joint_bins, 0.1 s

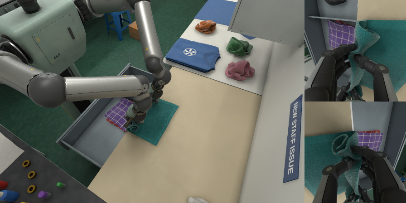R joints 100 7 -120 74 -72 37 -25, 511 -50 850, -35 3 -93, -94 0 35, 3, tips 0 -5 142, 23 2 144, 0 15 148, -23 6 145. L joints 110 7 -139 81 -51 47 -17, 517 97 850, -36 -3 -93, 93 -1 -36, 3, tips 0 6 142, 23 -6 144, 0 -15 147, -23 -9 145. Torso joints 693. Base. Camera 832 -357 1592, -32 49 -81, 87 49 -4

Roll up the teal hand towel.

127 120 121 115 125 143 119 0 128 128 128 128 128 128 128 128 128 128 128 128 126 124 124 120 127 139 123 0 128 128 128 128 128 128 128 128 128 128 128 128 128 128 128 128
